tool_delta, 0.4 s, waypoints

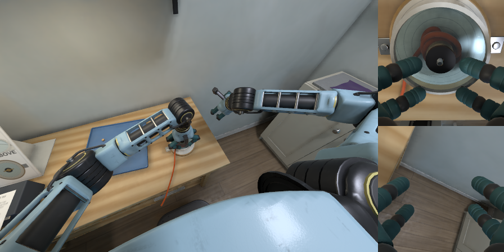R 156 442 448, -8 76 64, 64 -45 62, 66, tips 19 -41 126, 19 41 125, -19 41 125, -19 -41 126. L -26 519 282, 0 100 0, 94 0 35, 34, tips 19 25 110, 19 -25 110, -19 -24 109, -19 24 109. Base. Camera 553, 0 80 60, 100 0 0

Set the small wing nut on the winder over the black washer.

R500499499500500499501t500500500i500501500m500500500r500500500 L500501491500500500501t500500500i500499500m500499501r500501500 B500500500
